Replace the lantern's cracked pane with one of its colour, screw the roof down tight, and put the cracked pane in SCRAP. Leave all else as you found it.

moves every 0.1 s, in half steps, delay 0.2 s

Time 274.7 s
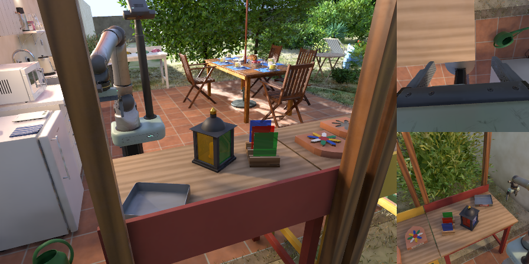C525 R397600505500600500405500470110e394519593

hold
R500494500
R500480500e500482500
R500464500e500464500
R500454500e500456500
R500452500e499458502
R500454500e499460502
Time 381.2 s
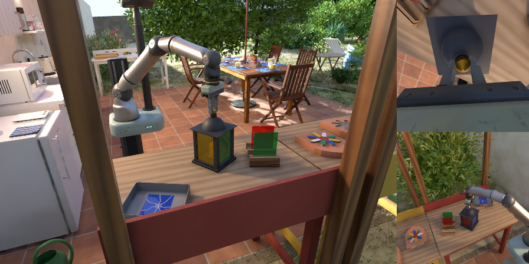C525 R513603519500600500431500428027e450533582

R500502500500608500500
R500502500500608500500
R500502500500608500500e520514519
R500502500500610500500
R502502501500608500500
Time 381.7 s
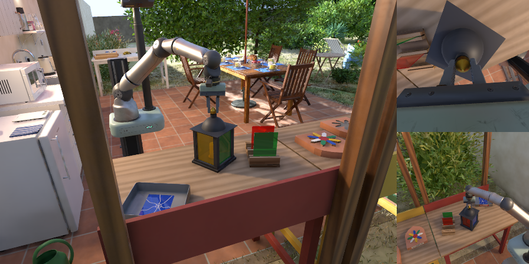C525 R513603519500600500403500523027e454536587

R500502500500608500500
R500502500500608500500
R500502500500610500500e517520515
R500502500500610500500
R500502500500608500500
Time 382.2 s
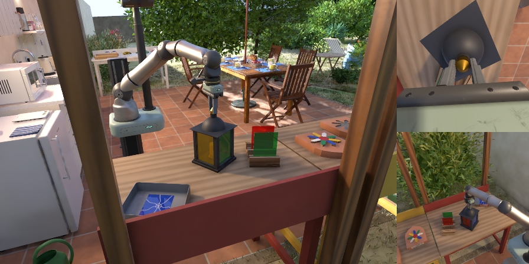C525 R513603519500600500471500596027e458540591

R500502500500608500500
R500502500500608500500e517520511
R500502500500584500500
R500502500500540500500
hold
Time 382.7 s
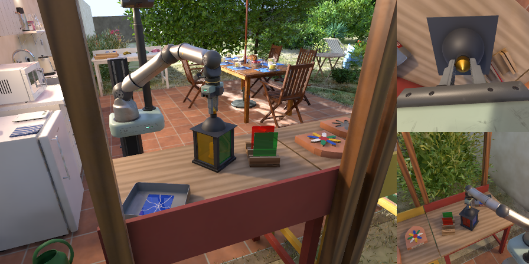C525 R513603519500600500566500575027e463545594

hold
R500502500500500500513
hold
hold
hold
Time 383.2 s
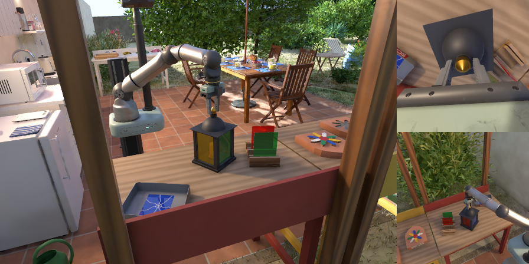C525 R513603519500600500574500568040e463546594

R500498500500492500500
R500498500500452500500
R500500500500412500500
R500500500500396500500e488484492
R500500500500392500500
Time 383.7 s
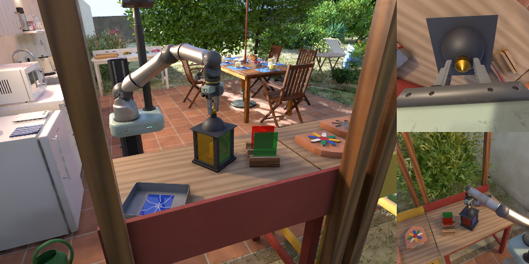C525 R513603519500600500562500579040e463545594

R500500500500392500500
R498500499500392500500
R500500500500392500500e488488489
R500500500500392500500
R502498501500390500500
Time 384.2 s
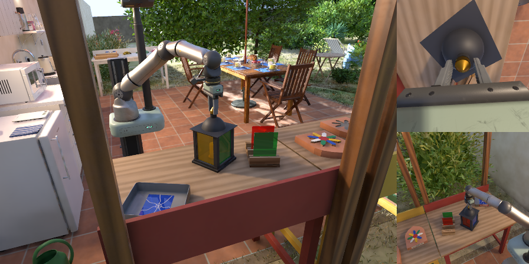C525 R513603519500600500465500594040e458540591

R500498500500392500500
R500500500500392500500
R500500500500392500500e487490487
R498500499500392500500
R500500500500392500500
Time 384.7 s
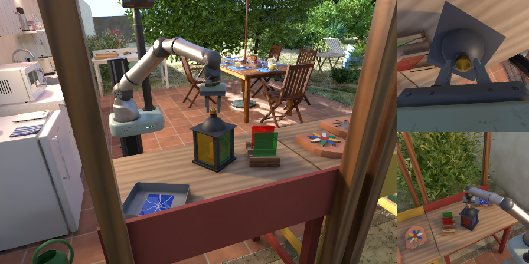C525 R513603519500600500400500506040e454536587

R500500500500392500500
R500500500500392500500e488492487
R500500500500392500500
R500500500500390500500
R500500500500392500500
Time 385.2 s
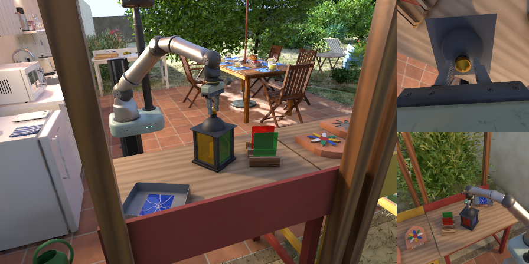C525 R513603519500600500436500423040e450533583

R500500500500392500500
R500500500498392499500
R500500500498392499500e489496490
R500500500500392500500
R500500500500392500500
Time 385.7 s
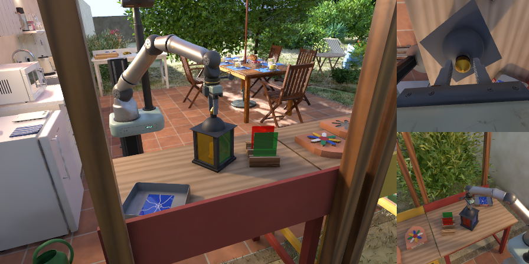C525 R513603519501600500545500410040e445531578

R498500499500392500500
R500500500500392500500
R502500501500392500500
R500500500498392499500e490498488
R500498500498392499500
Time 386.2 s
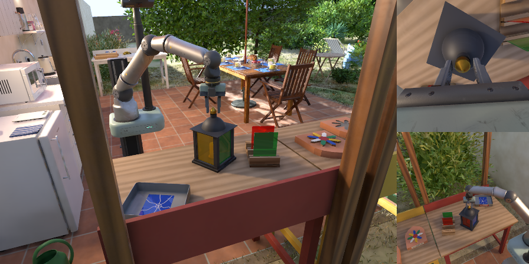C525 R513603519500600501600500494040e442531573

R500500500500398500500
R498500499500438500500
R500500500500480500500
hold
R500500500500500500460
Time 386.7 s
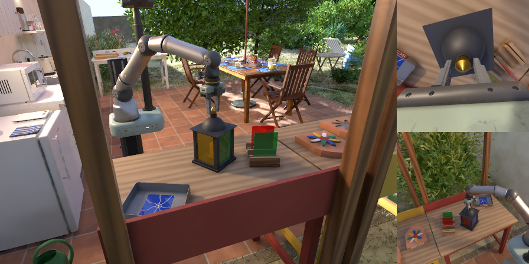C525 R513603519500600500574500567040e439531569

hold
hold
hold
R500500500500508500500
R500500500500546500500
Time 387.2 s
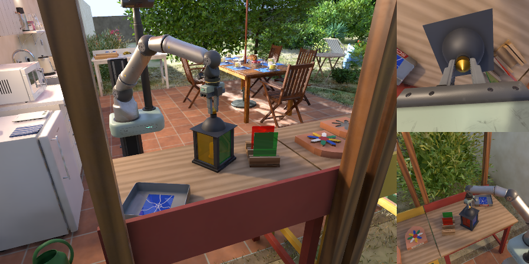C525 R513603519500600500574500567027e439531569

R500500500500588500500
R502500501500606500500e517500520
R502500501500608500500
R502500501500608500500
R500500500500608500500
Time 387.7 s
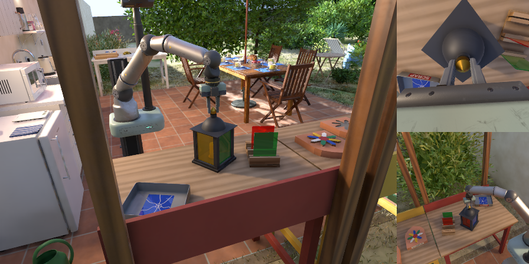C525 R513603519500600500600500507027e441531572

R500500500501608498500
R502500501501608498500e517504520
R502500501500608500500
R502500501500608500500
R500500500500610500500
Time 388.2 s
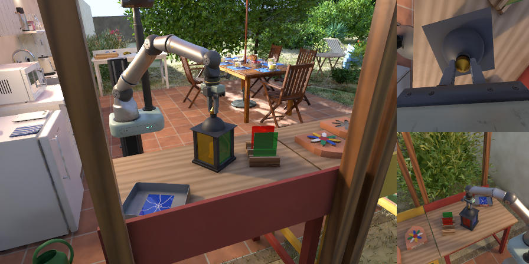C525 R513603519500600500557500418027e445531577

R500500500500610500500
R502500501500608500500
R502502501500608500500e517508520
R502500501500608500500
R502500501500608500500
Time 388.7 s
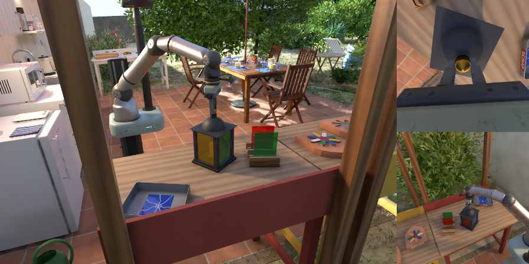C525 R513603519500600500457500410027e448533581

R500502500500608500500e517510520
R500502500500608500500
R502502501500608500500
R502502501500610500500
R502502501500610500500
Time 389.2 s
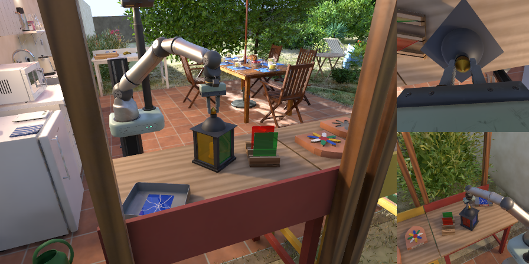C525 R513603519500600500400500492027e453535586

R500502500500608500500e518516518
R500502500500608500500
R502502501500608500500
R500502500500608500500
R500502500500608500500e517518515
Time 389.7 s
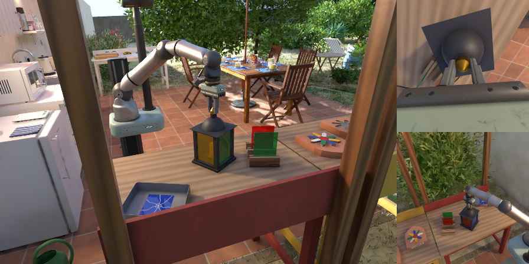C525 R513603519500600500443500582027e458539590

R500502500500608500500
R502502501500610500500
R500502500500610500500
R500502500500600500500
R500502500500562500500
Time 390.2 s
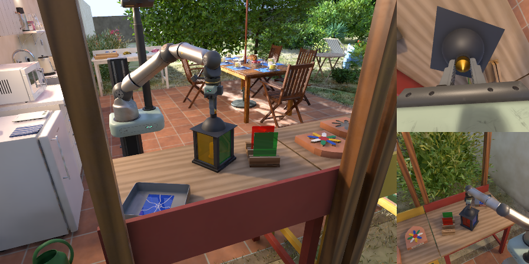C525 R513603519500600500543500590027e462543593

hold
hold
R502502501500500500500
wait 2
R500502500500500500513
hold
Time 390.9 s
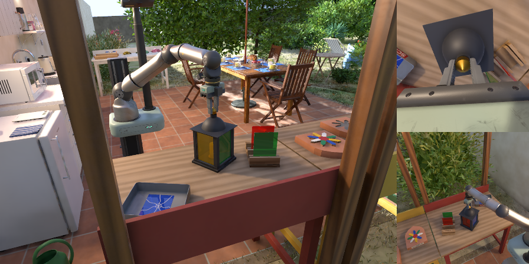C525 R513603519500600500574500568027e463545594

R500500500
Re504506502
R500500500500492500500
R500500500500456500500
R498500499500418500500
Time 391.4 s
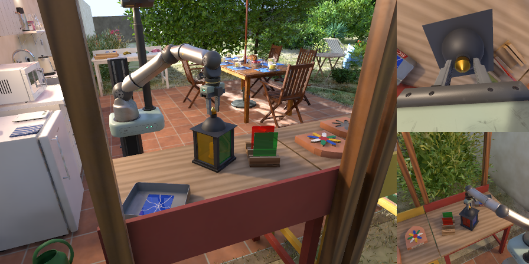C525 R513603519500600500574500568040e463546594

R500498500500400500500
R500500500500398500500
R501500498500398500500e488488492
R500500500500400500500
R500500500500398500500
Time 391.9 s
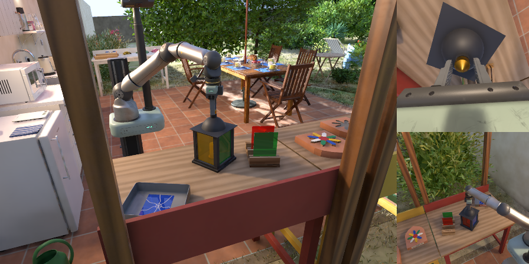C525 R513603519500600500510500600040e460542592

R498498499500398500500
R500500500500398500500
R502500501500398500500e488490492
R500500500500398500500
R500500500500400500500
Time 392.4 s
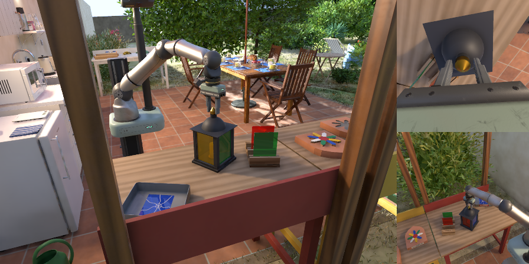C525 R513603519500600500429500571040e456538589

R498500499500400500500
R500500500500398500500
R500500500500398500500e488492487
R500500500500398500500
R502500501500398500500
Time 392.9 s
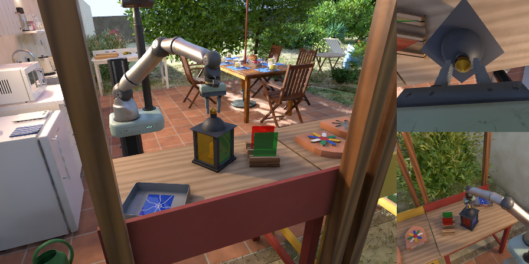C525 R513603519500600500402500481040e452535585

R500498500500400500500
R500500500500398500500
R500500500500406500500
R498500499500442500500
R500500500
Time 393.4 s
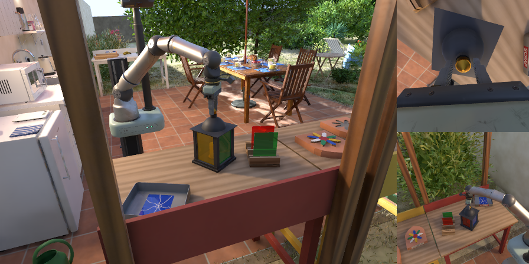C525 R513603519500600500471500404040e448532581

hold
R500500500500500500460
Re505502507
hold
hold
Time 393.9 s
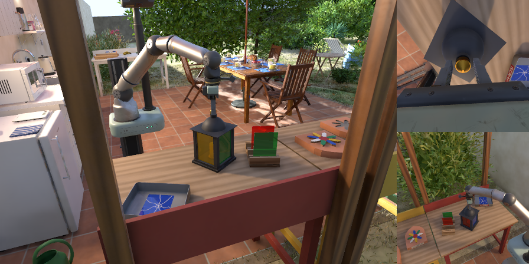C525 R513603519500600500496500400040e447532580

R500500500500508500500
R500500500500544500500
R500500500500582500500
R500500500500598500500
R500500500500600500500
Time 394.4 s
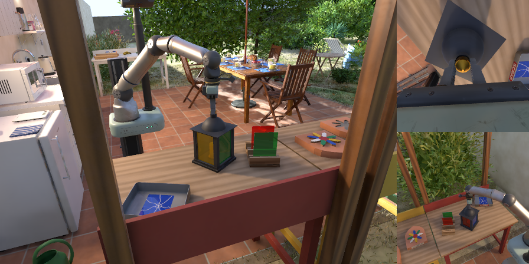C525 R513603519500600500482500402027e448532581

R500500500500600500500
R500500500500600500500e518512518
R500500500500602500500
R502500501500602500500
R500500500500600500500
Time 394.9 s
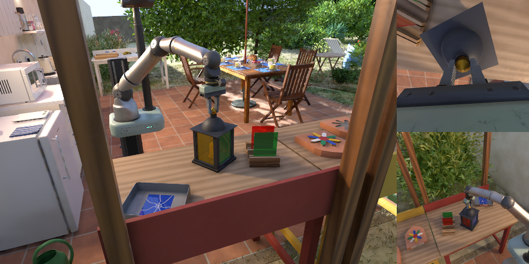C525 R513603519500600500409500458027e452535585

R502500501500600500500
R500500500500602500500e517514515
R502500501500602500500
R502500501500600500500
R502500501500598500500
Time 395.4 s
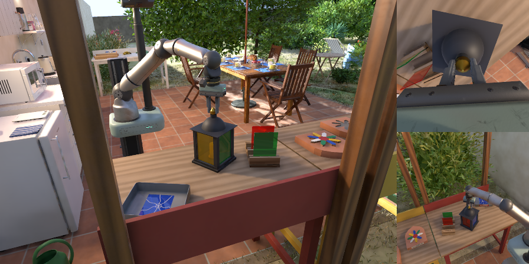C525 R513603519500600500415500552027e456538589

R502500501501586498500
R502500501501568498500e512512511
R502500501500552500500
R502500501500542500500
R500500500500532500500
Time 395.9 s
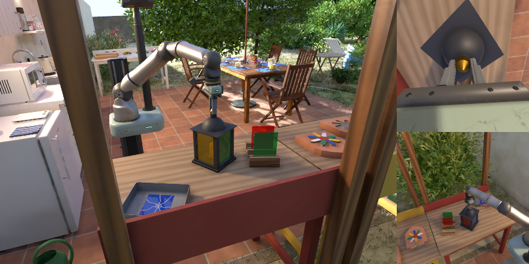C525 R513603519500600500481500598027e460541592

R500500500500524500500
hold
R500500500500508500500
hold
hold
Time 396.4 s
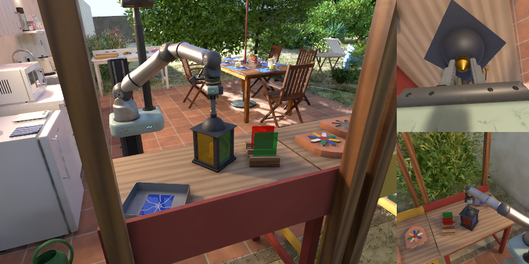C525 R513603519500600500504500600027e461542592

R500500500500504500528
hold
hold
hold
hold
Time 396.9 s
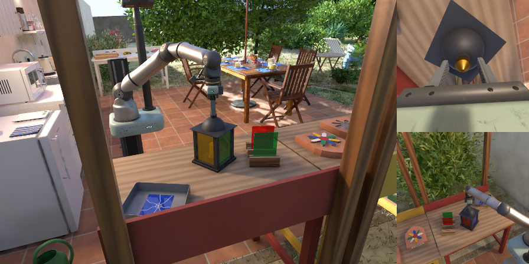C525 R513603519500600500506500600055e461542592

hold
R492482498
R481466493
R471464487
R462472483500500500507
R444478478
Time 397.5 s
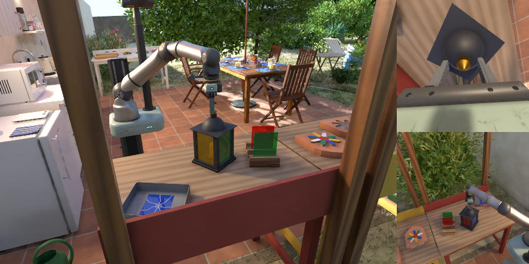C525 R511599518500600500507500600055e459541592

R425480471500500500522
R414482466e471470499
R409484463500500500515e473472495
R405484461e469472491
R405484461e469474486
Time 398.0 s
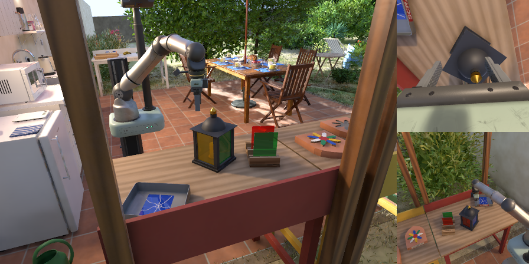C525 R494593511500600500507500600084e452533592

R412486465
R423490470
R438492476
R455492482
R476496490
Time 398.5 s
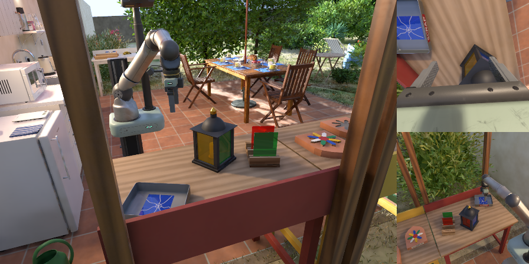C525 R469589501500600500507500600099e444526588

hold
hold
hold
hold
hold
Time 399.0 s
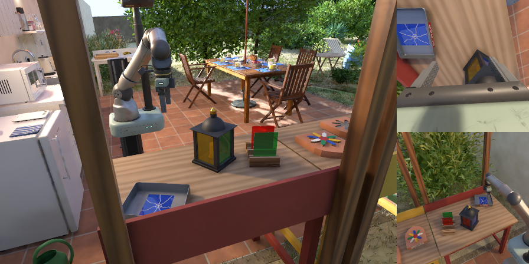C525 R463588499500600500507500600099e442525587

hold
hold
hold
hold
hold
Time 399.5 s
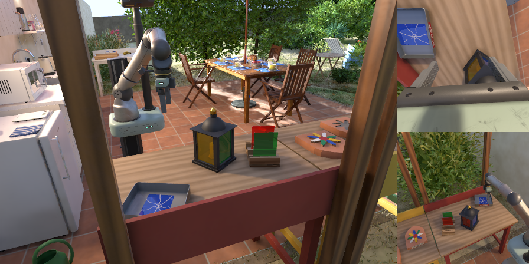C525 R463588499500600500507500600099e442525587

hold
hold
hold
hold
hold
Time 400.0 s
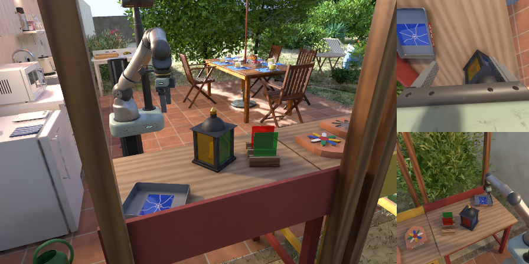C525 R463588499500600500507500600099e442525587

done
